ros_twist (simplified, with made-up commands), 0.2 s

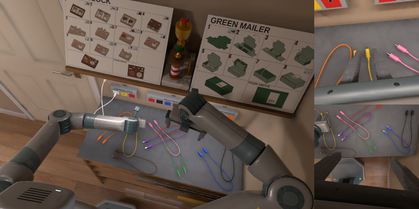R 490 -313 449, 13 -2 -99, -19 -98 0, 128. L 696 -47 67, 60 4 -80, 6 -100 0, 30. Base. Camera 81 -250 1285, 52 8 -85, 21 -98 4

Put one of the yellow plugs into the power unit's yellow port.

right_twist: {linear: {x: 0.000, y: 0.000, z: 0.000}, angular: {x: 0.00, y: 0.00, z: 0.00}}
right_gripper: {position: 0.128}
left_twist: {linear: {x: 0.034, y: 0.001, z: -0.082}, angular: {x: 0.00, y: 0.00, z: 0.00}}
left_gripper: {position: 0.030}
cmd_vel: {linear: {x: 0.000, y: 0.000}, angular: {z: 0.00}}
